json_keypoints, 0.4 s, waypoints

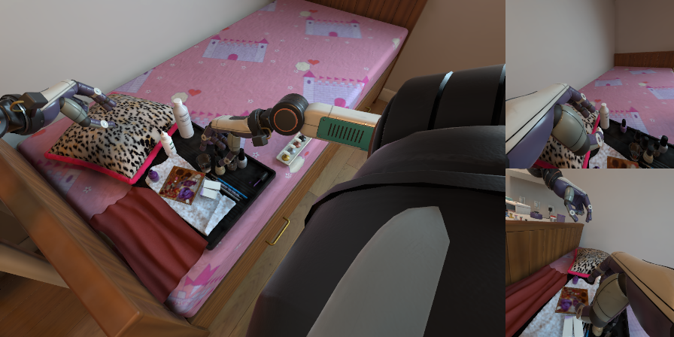R 413 -303 219, 23 45 -87, 96 4 27, 25, tips 15 17 122, 15 78 123, 6 36 87, -9 32 78, -19 32 70. L 597 -188 330, -20 -56 -81, -78 59 -21, 36, tips 15 -22 122, 24 -73 123, 6 -73 123, -9 -31 78, -18 -32 70. Camera 100 -58 682, 36 -47 -81, -79 -61 0
{"right": {"points": [385.4, -356.8, 323.4, 390.8, -304.4, 213.3, 434.4, -302.4, 225.7], "thumb": [15.2, 16.7, 121.6], "index": [15.3, 78.0, 122.7], "middle": [6.1, 36.1, 87.0], "ring": [-8.7, 31.6, 78.1], "little": [-18.5, 31.9, 70.4]}, "left": {"points": [621.8, -121.6, 426.8, 575.7, -171.7, 324.1, 619.3, -205.0, 336.0], "thumb": [15.3, -21.6, 122.1], "index": [23.6, -72.7, 122.8], "middle": [6.2, -72.7, 122.9], "ring": [-8.6, -31.2, 78.4], "little": [-18.2, -31.9, 70.4]}}

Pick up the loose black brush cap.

{"right": {"points": [389.1, -383.8, 289.3, 361.2, -369.7, 171.2, 406.9, -365.6, 169.8], "thumb": [15.2, 16.4, 121.8], "index": [15.4, 77.8, 122.9], "middle": [6.0, 36.3, 87.3], "ring": [-8.8, 31.5, 77.7], "little": [-17.7, 32.2, 70.7]}, "left": {"points": [625.8, -180.4, 439.5, 581.6, -191.4, 325.0, 619.5, -232.6, 328.0], "thumb": [15.4, -21.6, 122.2], "index": [23.6, -72.5, 122.9], "middle": [6.3, -73.3, 122.9], "ring": [-8.7, -31.3, 77.3], "little": [-17.6, -32.1, 70.6]}}
